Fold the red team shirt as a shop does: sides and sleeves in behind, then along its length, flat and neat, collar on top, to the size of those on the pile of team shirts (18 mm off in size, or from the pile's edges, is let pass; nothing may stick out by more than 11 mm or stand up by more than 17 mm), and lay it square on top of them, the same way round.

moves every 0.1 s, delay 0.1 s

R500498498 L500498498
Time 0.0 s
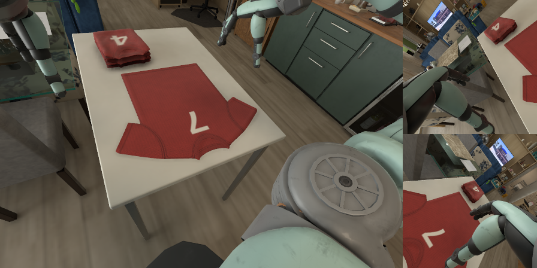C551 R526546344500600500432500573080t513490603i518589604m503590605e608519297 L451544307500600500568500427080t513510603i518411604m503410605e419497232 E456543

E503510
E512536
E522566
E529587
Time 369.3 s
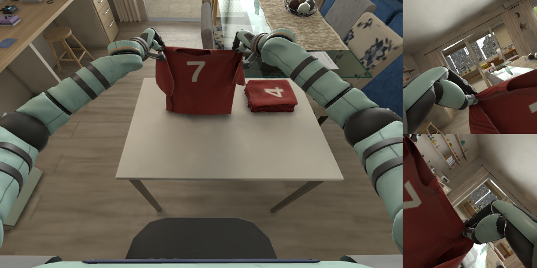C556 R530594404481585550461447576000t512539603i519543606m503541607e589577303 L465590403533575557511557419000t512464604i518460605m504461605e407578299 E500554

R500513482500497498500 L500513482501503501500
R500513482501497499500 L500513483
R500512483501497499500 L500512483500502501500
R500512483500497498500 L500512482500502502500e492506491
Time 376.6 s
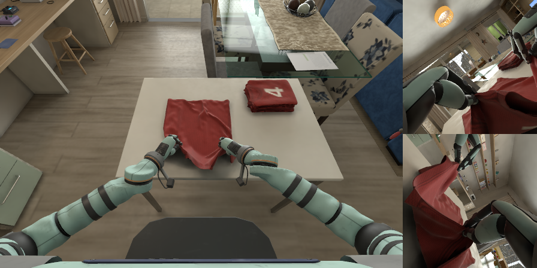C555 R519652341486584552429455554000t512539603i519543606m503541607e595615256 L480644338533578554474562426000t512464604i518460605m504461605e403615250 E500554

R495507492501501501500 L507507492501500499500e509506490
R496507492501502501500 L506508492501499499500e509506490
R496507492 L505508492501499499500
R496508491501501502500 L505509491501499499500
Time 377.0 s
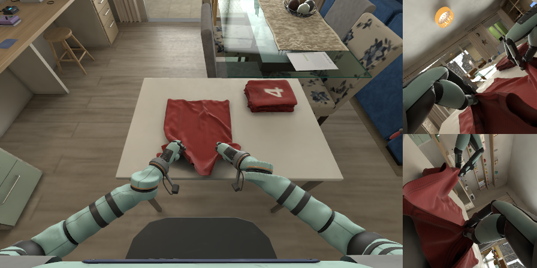C555 R517656338485584553431453555000t512539603i519543606m503541607e590618251 L483648335533577555475563426000t512464604i518460605m504461605e408618246 E500554

R497508492501502502500 L505509492
R497507492501502501500 L505508492501499499500
R498507492501501501500 L504509492
R499507493501501502500 L503509492501499499500
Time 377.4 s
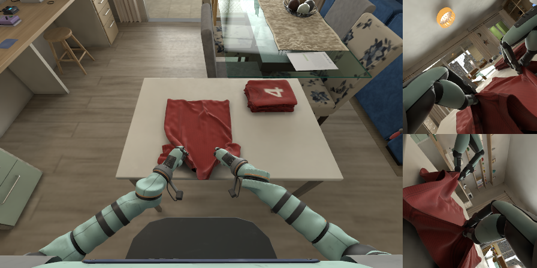C555 R515659334484583554433451556000t512539603i519543606m503541607e586621245 L485652331533576556477564427000t512464604i518460605m504461605e413621240 E500554

R499506494501501501500 L502507494
R499504495501501501500 L502505495
R500503496 L501504496
R500501498500501500500 L500502497501500500500
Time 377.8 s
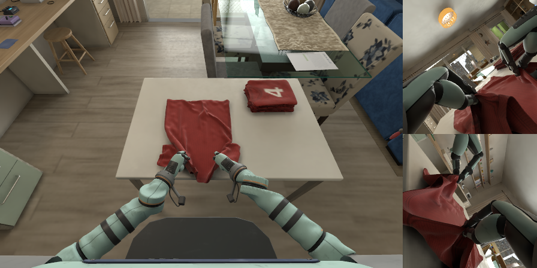C555 R515662332484582555435449556000t512539603i519543606m503541607e584622241 L486656329533575557478565427000t512464604i518460605m504461605e416622236 E500554

R500500499
R500499499
hold
hold
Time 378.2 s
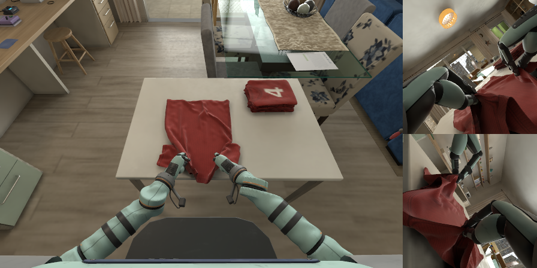C555 R515663332484582555435449557000t512539603i519543606m503541607e583622241 L486656329533575558479566428000t512464604i518460605m504461605e417622235 E500554

hold
R500500499 L500500499
R500501499500501501500 L500502498500499500500
R500502498500502502500 L501503498
R500503497501503502500 L501504497500499499500
R499505496501503503500 L501506496
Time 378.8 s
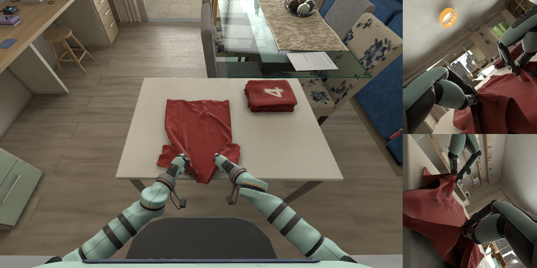C555 R515664331484581556438448558000t512539603i519543606m503541607e581623238 L487658328533575558479566427000t512464604i518460605m504461605e420623233 E500554

R499506495500504504500 L501508496500499499500e508502494
R499506496500505504500 L501509495500498499500e508502494
R500506496500505504500 L501509495500498499500e508502494
R500506495500505505500 L501509495500499499500e505501496
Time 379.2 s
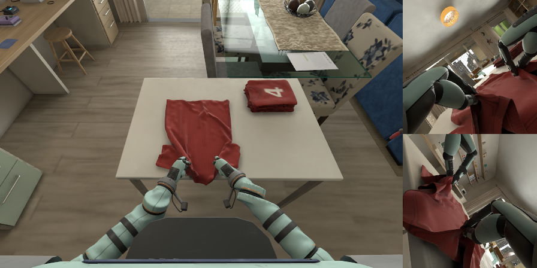C555 R515667330483580557445444562000t512539603i519543606m503541607e574625233 L487662327533574559482566427000t512464604i518460605m504461605e423624230 E500554

R500506495500505505500 L500509494500499498500e502500498
R500505495500505504500 L500508494
R500504495500506504500 L500508495500498499500
R500504495500506505500 L500508495499498499500
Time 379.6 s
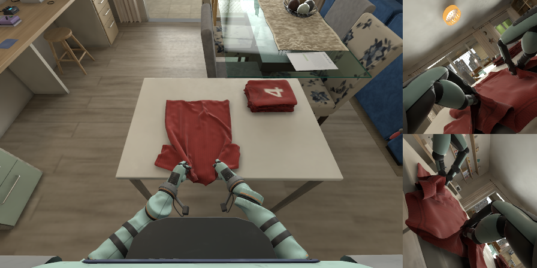C555 R515670328481579558452441565000t512539603i519543606m503541607e569625229 L487666325534573559484566427000t512464604i518460605m504461605e423624230 E500554

R501503495500506505500 L500506495499498498500
R502503495499506505500 L498506495499498498500
R503503495499506505500 L496507495499498499500
R504502496499506505500 L494507494499498499500
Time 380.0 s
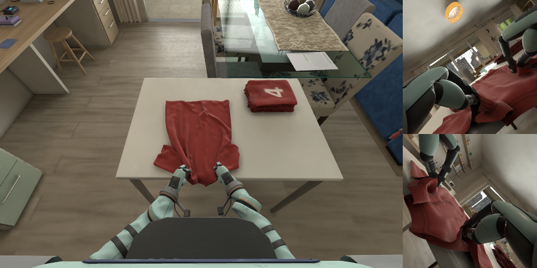C555 R515672326480578559464438570000t512539603i519543606m503541607e560625223 L487670322534573559489566425000t512464604i518460605m504461605e423624230 E500554

R506502495498506505500 L493506494499498498500
R506501495499506505500 L493505495498498498500
R506501496499507505500 L492503496498498498500
R506501497499506505500 L491502496
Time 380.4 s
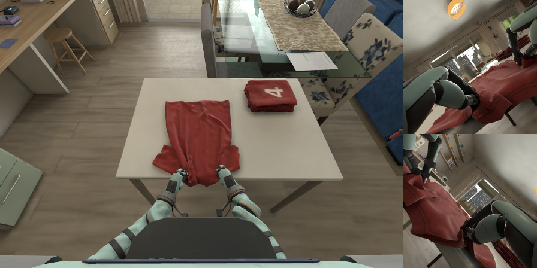C555 R518673324480578560474437573000t512539603i519543606m503541607e557624220 L484673320534574559492565424000t512464604i518460605m504461605e422623229 E500554

R507500497500504504500 L490501496
R509499497500504503500 L489501497
R510499498500504503500 L489500498
R508499499500503502500 L490500498
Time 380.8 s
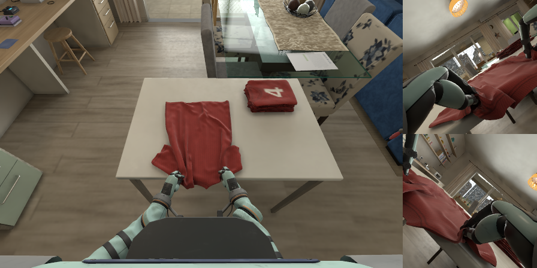C555 R521674323480577560484436575000t512539603i519543606m503541607e554623217 L480673319534574559494564423000t512464604i518460605m504461605e419622228 E500554

R507499499500502502500 L491500498
R506499499500502502500e505500499 L494500499
R504500500 L496499499
R502500500 L498499500
